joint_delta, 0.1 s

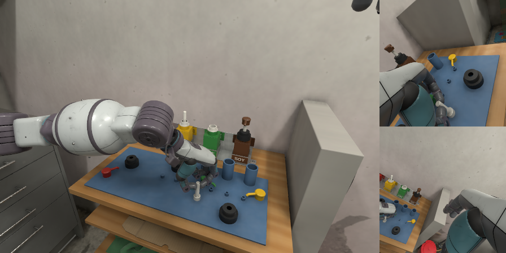R joints 131 70 -52 122 -88 108 -130, 521 -330 509, 0 0 -100, 100 0 0, 119, tips 21 -14 152, 30 130 154, 6 130 155. L joints 90 28 -73 111 45 -75 44, 678 -91 47, 0 1 -100, -83 56 0, 0, tips 24 -42 132, 28 -69 135, 9 -54 89. Torso joints 451. Camera 255 -270 472, 80 40 -44, 46 -89 2

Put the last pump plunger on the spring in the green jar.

Rt500500500i500500500 Lt501494498i501506498m500500496
